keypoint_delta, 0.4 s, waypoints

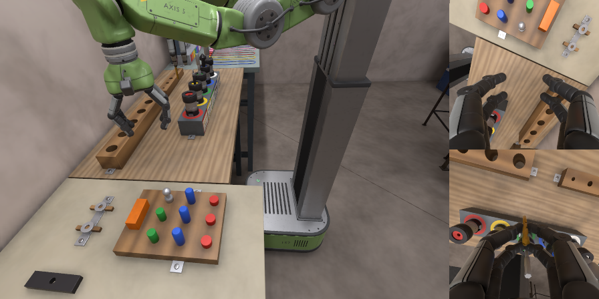R -183 253 830, -1 100 1, -14 -1 99, 2, tips 19 -7 146, 18 11 146, -18 6 145, -18 -6 145. L -205 270 436, 0 100 1, -96 0 -28, 60, tips 18 38 146, 18 -38 147, -18 -38 147, -18 38 146. Base. Camera 1304, -5 64 77, 100 7 0

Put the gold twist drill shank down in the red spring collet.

R534480409508500504493501489t500509496i500486494m500490495r500510495 L500500500495500499504500502t500500500i500500500m500499500r500500500 B500500500
